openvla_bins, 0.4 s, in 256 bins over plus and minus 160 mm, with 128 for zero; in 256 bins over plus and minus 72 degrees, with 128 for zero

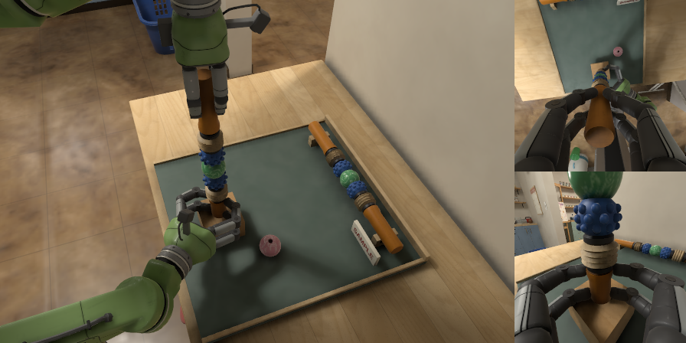R -73 58 796, 41 -59 69, 91 33 -27, 28, tips 18 -22 129, 18 22 129, -18 20 129, -18 -20 129. L -75 -102 597, -1 65 76, 19 75 -63, 6, tips 18 11 147, 18 -11 147, -18 -12 147, -18 13 147. Base. Camera 731, 1 -65 -76

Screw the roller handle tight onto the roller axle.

128 128 128 128 128 128 27 128 128 128 128 128 128 128 128 128 128 128 128 128 128 128 128 143 145 0 129 127 128 128 131 128 128 130 127 128 124 127 128 128 128
